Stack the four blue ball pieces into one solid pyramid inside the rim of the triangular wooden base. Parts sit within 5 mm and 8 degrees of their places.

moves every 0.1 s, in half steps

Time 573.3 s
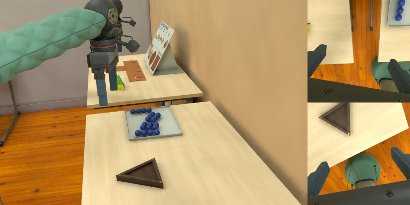C521 R465582480500600500487500401110e387547382 L453595662500600500487500401110e346577718

R496498498 L496496498500500500460
R497496497 L501498494500498500460
R497494492 L506504487500498500460
R496490485 L515514472500496500461e527488490
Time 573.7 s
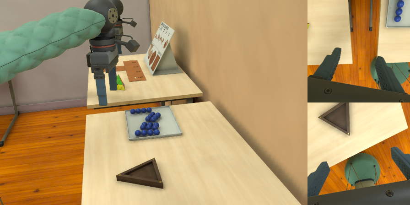C521 R465582479500600500487500401110e387547382 L455596660500600500489500401052e347576717

R494488480 L524526458500494500500e539492487
R495484473 L532540444500492500500e549480481
R495482469 L539552434501492498500e553470476
R493480464 L540560433501492498500e556468473
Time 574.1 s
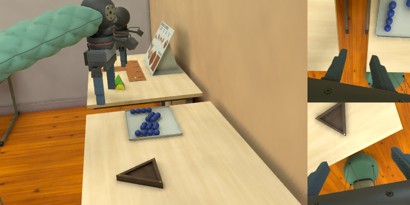C521 R464579474500600500488500401110e384547379 L463607648500600500495500400042e355573714

R492480461 L539568434500492500500e560470471
R493480464 L538572438498492499500e561474469
R492480465 L536576442499492497500e559478468
R492480465 L533578447499492497500e559484468
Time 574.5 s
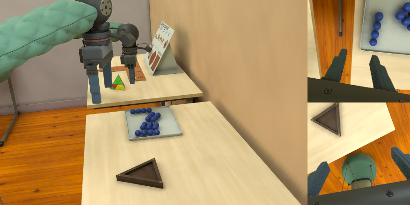C521 R463575466500600500487500401110e380546375 L472624635500600500501500400042e366568708

R493480464 L530580450500492500500e562490467
R494482466 L525576456500492500500e560508471
R494484471 L520568465499492497500e549530481
R494486480 L513552477499492497500e536536488
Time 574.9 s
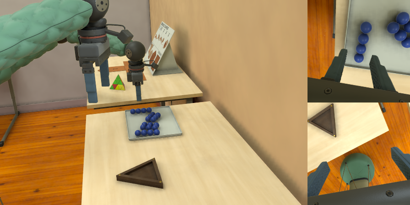C521 R462572459500600500487500401110e376547372 L477641627500600500507500400042e376570704

R494490489 L505530489e527526490
R495494491 L501514494500498500500e519512491
Le514506493
L499496497
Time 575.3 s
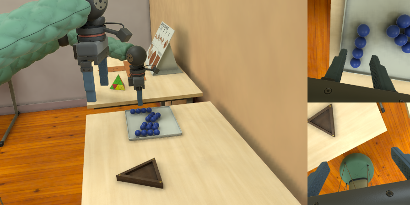C521 R462571458500600500488500401110e375547371 L478644626500600500508500400042e379573703

R498498499
hold
hold
hold
R495496497 L496492498
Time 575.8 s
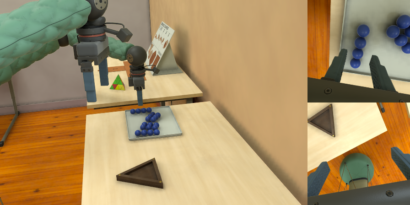C521 R462571458500600500487500401110e375546371 L478644626500600500508500400042e379574703

hold
R497496497 L496494498
hold
hold
L498504499
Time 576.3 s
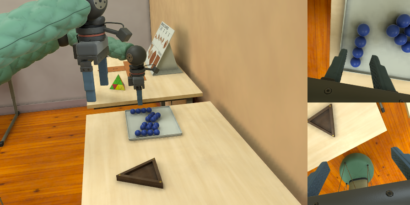C521 R462571458500600500487500401110e375546371 L478643626500600500508500400042e379574703

L499514497500498500500
L501526498
L501534498
L498532499
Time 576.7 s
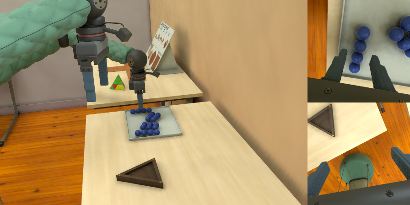C521 R462571458500600500487500401110e375546371 L478649625500600500509500400042e380575703

L498524499499500497500e512502492
R496496498 L498512499
L498506499
hold
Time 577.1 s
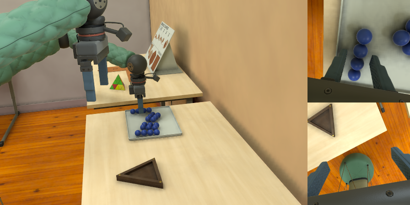C521 R462570458500600500487500401110e375546371 L478654626501600500509499400042e380576703

hold
L498496499500500500478
hold
R496498498
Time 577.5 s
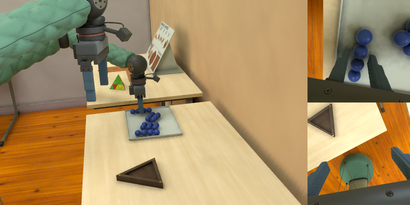C521 R462571458500600500487500401110e375546371 L478654626501600499509499400024e380576703

hold
hold
hold
L496486498
L497474497
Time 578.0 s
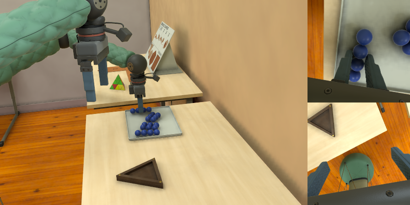C521 R462571458500600500487500401110e375547371 L478652626501600499509499400023e379576703

L498454490500506500500
L499438479502516501500
L501438450502524501500e536468470
L503448422500530500500e550462459
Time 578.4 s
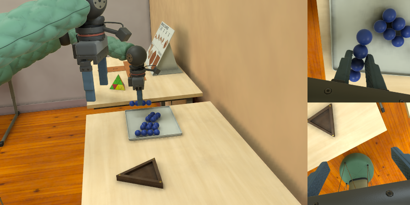C521 R462571458500600500487500401110e375547371 L479641618500600500496500400023e382572701

L503464404500532500500e560466451
L503478398500534500500e568472443
L504486396500534500500e571476438
L503488398500534500500e566478438
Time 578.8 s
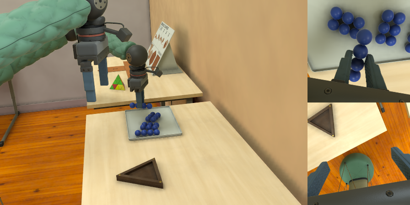C521 R462571458500600500487500401110e375546371 L480637596500600500471500404023e394565691

L502490395500534500500e569482433
L502492395498532499500e568484430
L503494393498532499500e568486426
L502494400500532500500e563490426
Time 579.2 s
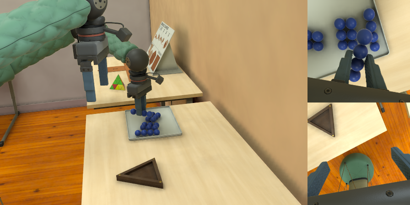C521 R462571458500600500487500401110e375546371 L481636574500600500448500414023e406561678

L504496396500534500500e563490421
L504496396500534500500e562494419
L503496398500532500500e560500418
L503500398498534499500e557502414
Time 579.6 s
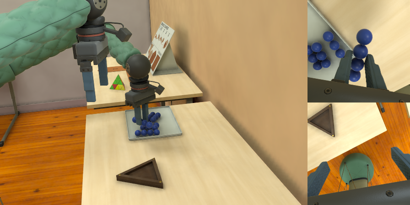C521 R462571458500600500487500401110e375546371 L483636551500600500428500430023e419558661

L502500400498534499500e553504414
L503500398500532500500e553508410
L503500398500532500500e550510406
L502502400498532499500e545512408
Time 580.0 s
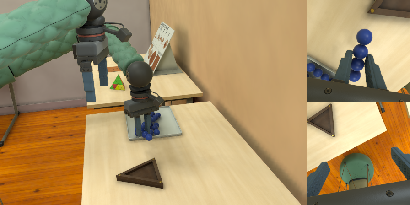C521 R462571457500600500487500401110e375546371 L484637529499600500413499450023e428557643

L503504398498534499500e544516406
L503504402501534498500e541520407
L503506413501532498500e535524415
L501508432498530499500e527526433
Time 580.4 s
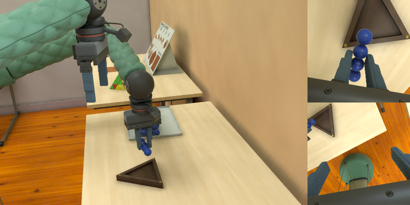C521 R462571457500600500488500401110e375546371 L485639508500600501404500473023e436559625

L501504454498526499500e518520451
L501500474498520499500
L498498490
L496498498500502500500
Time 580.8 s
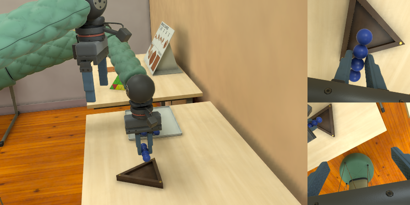C521 R462571457500600500487500401110e375546371 L485640503500600500401500485023e438561619

hold
L499498502
hold
hold
L498498504
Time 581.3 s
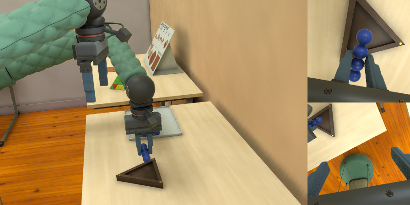C521 R462571457500600500487500401110e375546371 L485640503500600500401500485023e438561619

L499498506
hold
hold
hold
L500502496
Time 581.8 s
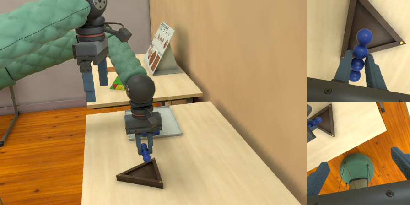C521 R462571457500600500487500401110e375546371 L486640503500600500401500485023e438561619

L503506488
L508512482
L512516479
L511520481498500499500
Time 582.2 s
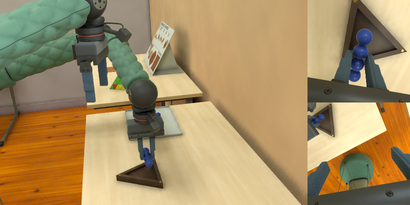C521 R462571457500600500487500401110e375546371 L487643499500600500401500485023e440564615

L508522482
L505524489e510522474
L504524495
L503518499
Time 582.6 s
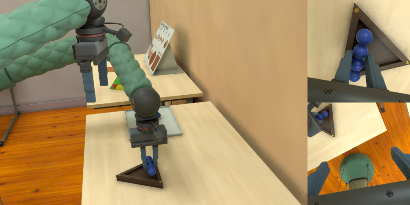C521 R462571457500600500487500401110e375546371 L489649497500600499401500485023e441566612

L500512500
L499506502
L499504502500500500512
hold
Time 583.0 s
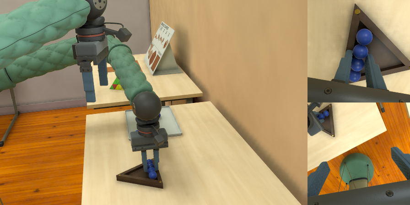C521 R462571457500600500487500401110e375546371 L490652496500600499401500485023e442568611

L499498502
hold
hold
hold
L499486502
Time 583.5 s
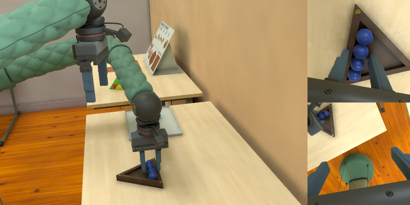C521 R462571457500600500487500401110e375546371 L490652496500600500401500485035e442568611

L499472502500498500540
L498450508500494500540e497484497
L499434517500490500540e492474507
L499434546498484499539e488476532
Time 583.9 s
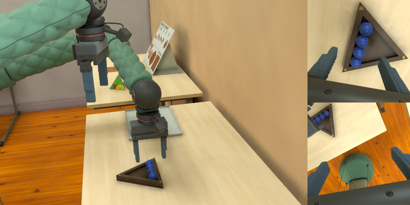C521 R462571457500600500487500401110e375546371 L490641499500600499402500480084e440563613

L500450577500478500500e483484556
L501468598500476500500e480494572
L501486602500476500500e479500574
L502496605500476500500e478508576
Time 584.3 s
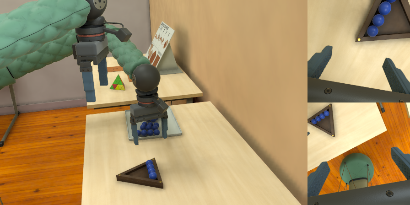C521 R462571458500600500487500401110e375546371 L490636519500600499407500462091e434559629

L500498604500476500500e477510573
L499500603502478501500e474510570
L500500604502478501500e473512567
L501502602500476500500e471514568
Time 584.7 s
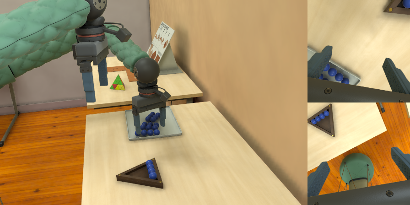C521 R462571457500600500487500401110e375546371 L491636542500600500415500447091e427559647

L502502605500476500500e470516565
L501502602500476500500e466514564
L501500602500476500500e466514559
L499502601502476501500e468518556
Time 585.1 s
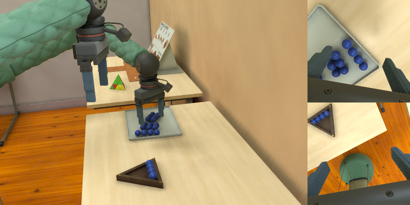C521 R462571458500600500487500401110e375546371 L491637564501600499427500432091e418561664

L499504601502476501500e466520555
L502504600500478500500e465518552
L501506602500478500500e463520551
L502508600500476500500e465522548
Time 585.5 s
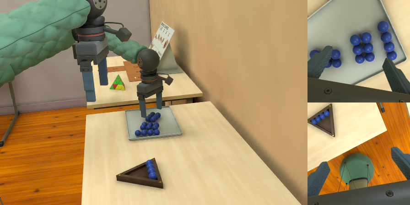C521 R462571458500600500487500401110e375546371 L491639586500600499440500420091e408564678

L500514599502476501500e466524544
L500516586502476501500e473520534
L499516568500476500500e480518524
L499514546501480498500
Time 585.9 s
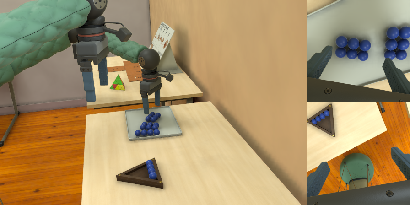C521 R462571458500600500487500401110e375546371 L492643604500600499455499411091e399568687

L499510526503488499500
L498502508502494501500
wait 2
L498496499
hold
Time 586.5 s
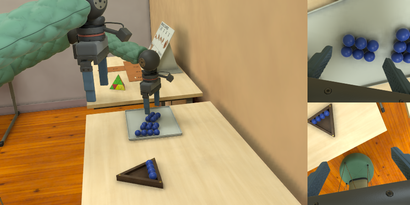C521 R462571458500600500487500401110e375546371 L492644606500600500459500409091e397569689

hold
L497496497
L496496494
hold
hold
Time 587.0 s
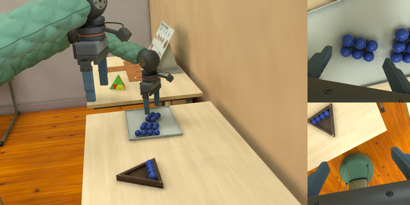C521 R462571458500600500487500401110e375546371 L492644606500600500459500409091e398569689

hold
L498504499
L499512497
L499524497
L499528497
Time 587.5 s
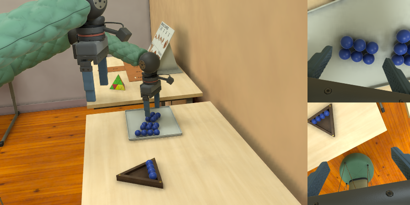C521 R462571458500600500487500401110e375546371 L492648605500600500459500409091e398570689

L498526499
L498520499
L498514499
L498506499e511498490
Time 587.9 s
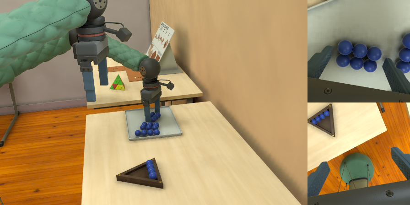C521 R462571458500600500487500401110e375546371 L492653605500600500459500409091e399573688

hold
L499496497
hold
L498496499500500500479
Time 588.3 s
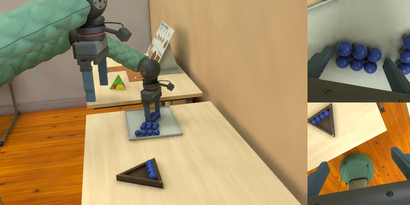C521 R462571458500600500487500401110e375546371 L492654605500600500459500409091e399572688

L498496499
hold
hold
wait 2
L496486498
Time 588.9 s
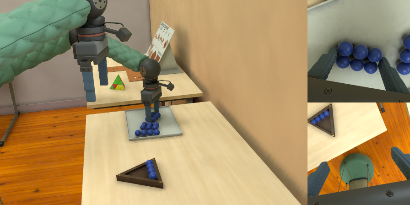C521 R462571458500600500487500401110e375546371 L492654605500600500459500409074e399572688

L497474497
L497454492500496496500
L498438481500494491500
L495436454497490488500e509476485
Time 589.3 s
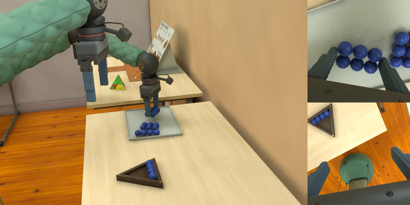C521 R462571458500600500487500401110e375546371 L492645604503600500461501408074e398569689

L491446423498488486500e522470471
L490462407499488484500e535474459
L491474401497488483500e539478454
L491482396497486483500e544478448
